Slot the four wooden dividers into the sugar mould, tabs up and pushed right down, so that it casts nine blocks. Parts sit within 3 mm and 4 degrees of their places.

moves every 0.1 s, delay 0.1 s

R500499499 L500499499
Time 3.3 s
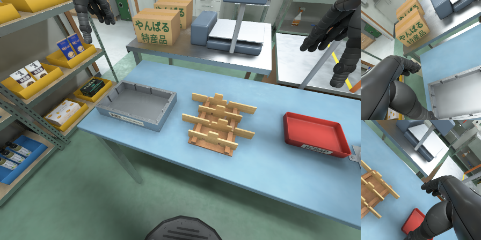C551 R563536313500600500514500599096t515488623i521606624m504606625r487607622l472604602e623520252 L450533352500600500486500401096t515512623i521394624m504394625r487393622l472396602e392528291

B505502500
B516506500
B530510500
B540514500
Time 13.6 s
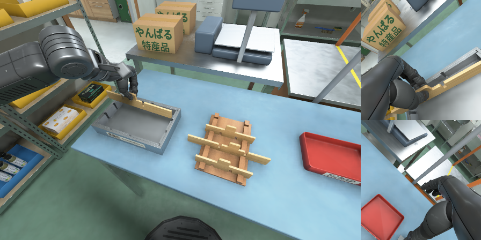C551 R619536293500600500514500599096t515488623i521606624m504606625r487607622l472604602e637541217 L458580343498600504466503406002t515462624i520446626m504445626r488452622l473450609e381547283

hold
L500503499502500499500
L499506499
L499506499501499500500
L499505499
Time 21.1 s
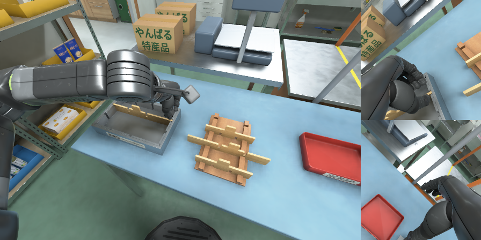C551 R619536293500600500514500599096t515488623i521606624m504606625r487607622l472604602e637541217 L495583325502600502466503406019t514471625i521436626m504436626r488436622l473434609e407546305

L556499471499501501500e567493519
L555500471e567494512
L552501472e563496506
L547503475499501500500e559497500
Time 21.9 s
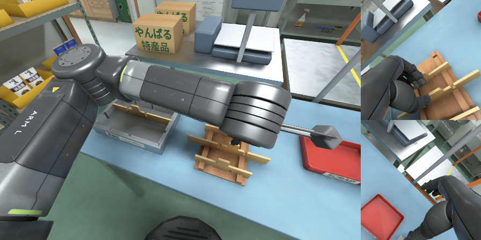C551 R619536293500600500514500599096t515488623i521606624m504606625r487607622l472604602e636541217 L537585303500600500464500407019t514471625i521436626m504436626r487436622l473434609e455542313

hold
L499499500500500500500
hold
hold
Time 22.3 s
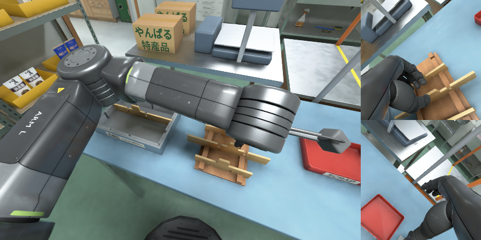C551 R619535293500600500514500599096t515488623i521606624m504606625r487607622l472604602e636541217 L538585303500600500465500407019t514471625i521436626m504436626r488436622l473434609e457542313

L499503499
L499509499
L499516499
L499521499t501496500i500503500m500503500r500503500l500503500
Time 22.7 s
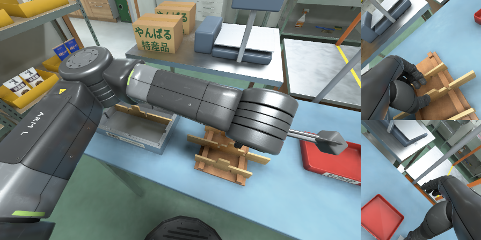C551 R619536293500600500514500599096t515488623i521606624m504606625r487607622l472604602e636541217 L538587303500600500465500407019t514471625i521436626m504436626r487436622l473434609e457543313

L499518499t501493500i500506500m500506500r500506500l500505500
L499511499l500505500
L499505499t500494500i500506500m500506500r500506500l500505500
Lt500494500i500506500m500506500r500506500l500505500
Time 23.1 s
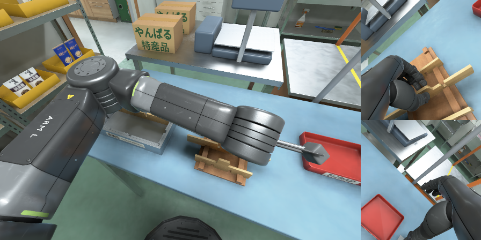C551 R619536293500600500514500599096t515488623i521606624m504606625r487607622l472604602e636541217 L538595303500600500464500407009t515465625i521441626m504441626r487441622l472438609e457548313

Lt500495500i500506500m500506500r500506500l500506500
Lt500498499m500502499r500506500l500506500
Lt500493497i500503498l500506500
L499498499t501488496i500504498m501502498
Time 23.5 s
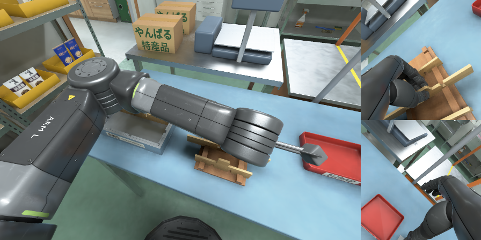C551 R619536293500600500514500599096t515488623i521606624m504606625r487607622l472604602e636541217 L538595303500600500464500407003t515464625i521446626m504445626r487449622l472446610e457548313

L499494499t501486495i500505497m501503498
L499488499m500504498r500501500
L499479499t501489496i500507497m500505498e501485499
L499471499
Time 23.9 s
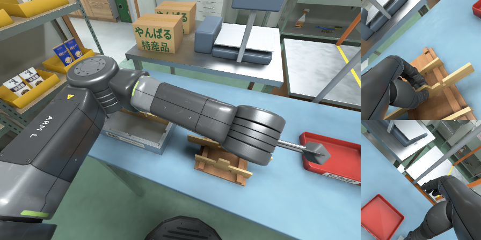C551 R619536293500600500514500599096t515488623i521606624m504606625r487607622l472604602e636541217 L538592303500600500465500407002t515461624i521444626m504444626r487450622l472449609e457545313

L499467500e500478498
L499468500e500470496
L499476499e499473496
L499484499
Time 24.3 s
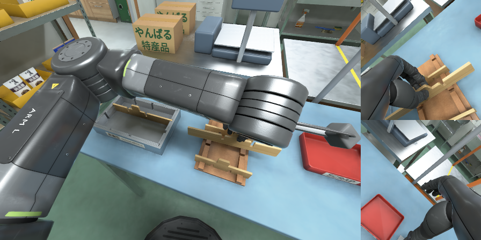C551 R619536293500600500514500599096t515488623i521606624m504606625r487607622l472604602e636541217 L538580303500600500464500407002t516461624i522445625m504444626r487451622l472449609e456537312

L499492499
hold
hold
L496499500500503500500
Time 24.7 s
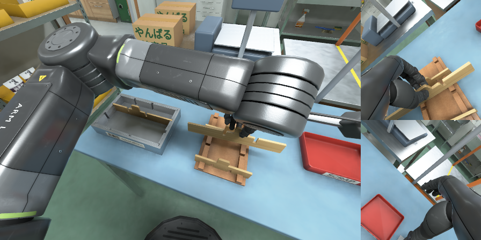C551 R619536293500600500514500599096t515488623i521606624m504606625r487607622l472604602e636541217 L538576303500600500465500406002t516461624i522445625m504444626r487451622l472449609e456533311

L493499501500507500500
L487499504500512499500
L482499505500517499500
L476499507500523499500
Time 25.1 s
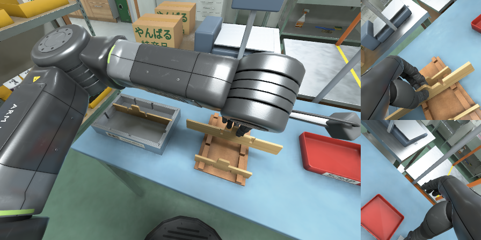C551 R619536293500600500514500599096t515488623i521606624m504606625r487607622l472604602e636541217 L534576304500600500452500412002t516461624i522445625m504444626r487451622l472449609e446536313

L472499508499527499500
L471498509499529499500
L471499509500530498500
L471499508500530498500
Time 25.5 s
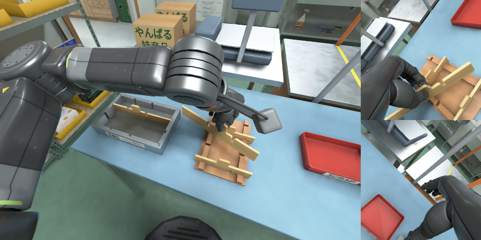C551 R619536293500600500514500599096t515488623i521606624m504606625r487607622l472604602e636541217 L523576308501600499421500439002t516461624i522445625m504444626r487451622l472449609e424543311

L470499508500530499500
L471499509500530499500
L471499510500529498500
L471499509500529498500
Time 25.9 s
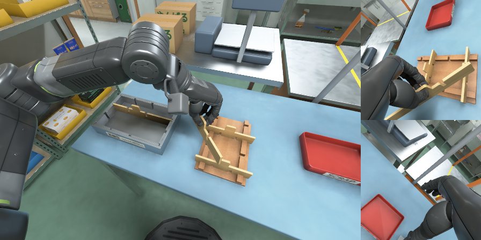C551 R619536293500600500514500599096t515488623i521606624m504606625r487607622l472604602e636541217 L511576312503600498402502479002t516461624i522445625m504444626r487451622l472449609e409551306

L471499509500530498500e485510492
L471499509500530498500
L471499509501530498500
L471499509501530498500
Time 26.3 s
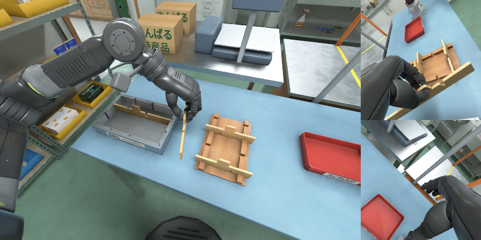C551 R619536293500600500514500599096t515488623i521606624m504606625r487607622l472604602e637541217 L498576316505600496403506524001t516461624i522445625m504444626r487451622l472449609e404556303

L471499509501530499500
L470499509501531499500
L470499509501531498500
L471500509501530498500
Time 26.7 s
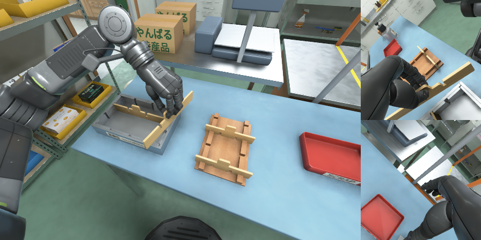C551 R619536293500600500514500599096t515488623i521606624m504606625r487607622l472604602e637541217 L488576320506600495420508559001t516461624i522445625m504445626r487451622l472449609e406558304

L471500509502530499500e508495505
L471499508502530499500t502490497i499507498m500506497e505484504
L471499508502530498500e503478503
L472499509502529498500e501468501
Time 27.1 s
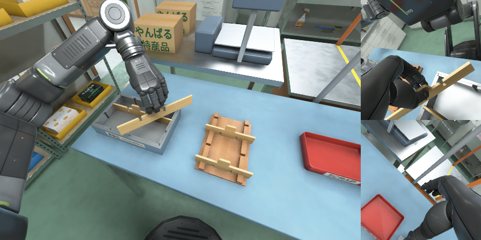C551 R619535293500600500514500599096t515488623i521606624m504606625r487607622l472604602e636541217 L474576324508599494459509591001t516461624i521444626m504445626r487451622l472449609e408553305

L473499509502528499500e500452498
L473498508502527499500e502443495
L473498508502527498500e505445492
L474499508502525497500e508453492
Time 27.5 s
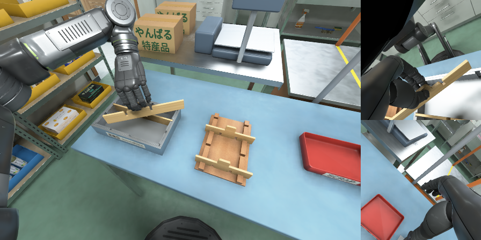C551 R619536293500600500514500599096t515488623i521606624m504606625r487607622l472604602e637541217 L462576328508599493500507600001t517462625i521445626m503446625r487451622l472449609e409532304

Re500500501 L475500507502523497500t500489496m501504498e509463492
L480502505501519498500e507476494
L485505504501514499500e504490498
L492504503501509500500
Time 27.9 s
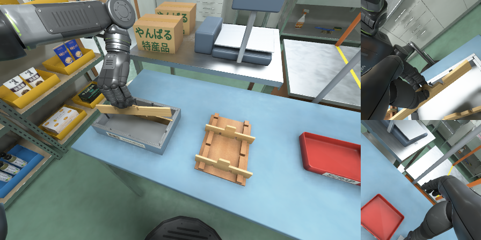C551 R619536293500600500514500599096t515488623i521606624m504606625r487607622l472604602e637541217 L453577331510599492532505595001t516461624i521445626m504446625r487451622l472449609e411520301

L496504500
hold
L499500499
hold
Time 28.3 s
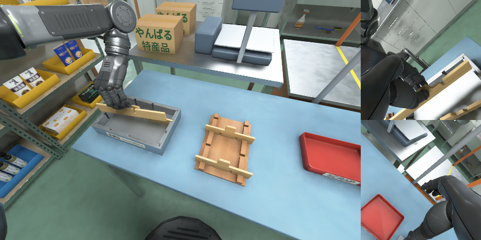C551 R619536293500600500514500599096t515488623i521606624m504606625r487607622l472604602e637541217 L452579332509599492537504593001t516461624i521445626m504446625r487451622l472449609e411521301

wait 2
L499497499
L499494499
L499493498501502500500e503492498
L499494498501505500500e504490497
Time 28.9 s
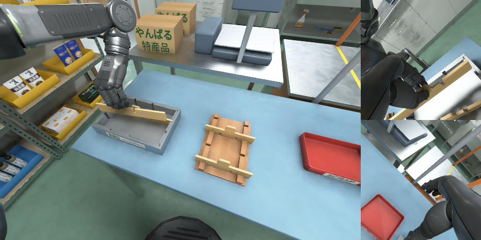C551 R619536293500600500514500599096t515488623i521606624m504606625r487607622l472604602e637541217 L452578332509599492537504593001t516461624i521445626m504446625r487451622l472449609e411521301

L500497498501506500500
L500500498501505501500
L500505498501503501500
L499508498
